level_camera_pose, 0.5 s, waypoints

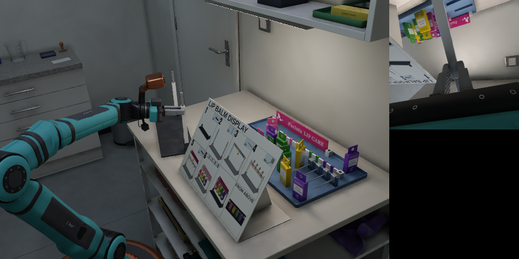R -105 617 1255, 97 17 17, -17 0 99, 15. Base. Camera 809, -4 49 87, 100 8 0
R474654564597517517483500599015 B500500500

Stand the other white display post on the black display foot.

R474658564597517517483500599000
